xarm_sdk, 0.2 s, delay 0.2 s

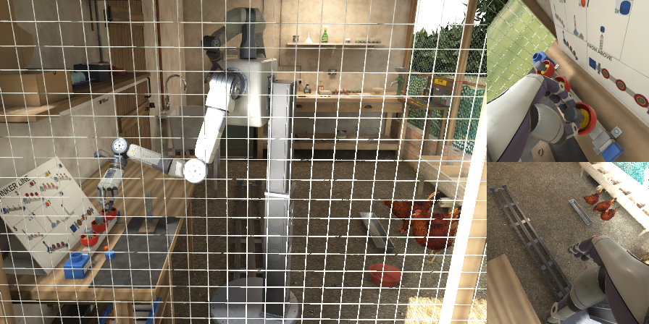R 300 -252 1350, 38 -8 -92, -61 -77 -18, 96, tips 15 -12 123, 21 106 124, 4 106 125, -13 107 122, -28 104 102. L 461 474 953, 0 0 -100, 6 -100 0, 20, tips 15 -29 124, 24 -65 125, 6 -63 125, -10 -43 56, -22 -42 51. Base. Camera -456 1618 1571, 29 -91 -31, -95 -31 1
right.set_servo_cartesian([299.9, -251.8, 1349.6, -168.8, -20.0, -41.9])
right.set_gripper_position(850)
right.move_thumb(15.0, -12.1, 123.1)
right.move_index(21.1, 105.6, 124.2)
right.move_middle(4.0, 106.3, 125.3)
right.move_ring(-12.5, 106.7, 121.6)
right.move_little(-28.1, 104.4, 102.2)
left.set_servo_cartesian([461.4, 474.1, 953.1, 180.0, 0.0, 3.3])
left.set_gripper_position(174)
left.move_thumb(15.3, -29.0, 124.1)
left.move_index(23.9, -64.6, 124.6)
left.move_middle(6.1, -62.7, 125.1)
left.move_ring(-9.8, -42.7, 56.1)
left.move_little(-22.1, -41.9, 50.9)
base.move(0.0, 0.0, 0.0)

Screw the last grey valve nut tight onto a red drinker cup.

right.set_servo_cartesian([300.2, -251.2, 1349.7, -168.9, -20.0, -41.9])
left.set_servo_cartesian([462.6, 473.9, 952.0, 179.9, -0.3, -46.3])
left.set_gripper_position(44)
left.move_thumb(16.2, -44.8, 119.6)
left.move_index(22.8, -57.8, 122.8)
left.move_middle(6.1, -53.4, 121.0)
left.move_ring(-9.9, -42.1, 55.8)
left.move_little(-21.5, -41.2, 51.3)
